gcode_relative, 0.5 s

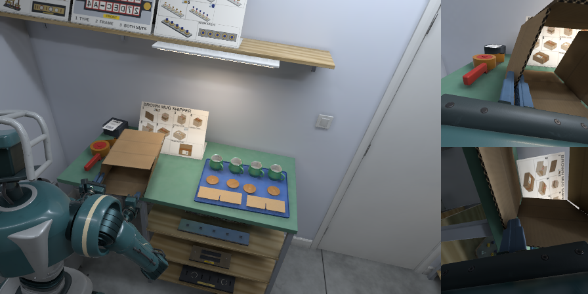R 524 -132 14, 99 3 -13, 13 0 99, 0. L 532 53 105, 100 4 2, 4 -99 -15, 5. Base. Camera -453 -566 1104, 81 3 -59, 11 -99 10

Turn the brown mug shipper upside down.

T1 G91 G1 X-0.8 Y-2.0 Z0.1
T2 G91 G1 X-2.0 Y23.4 Z-3.5 A-20.6 B-0.3 C0.3 S0.5
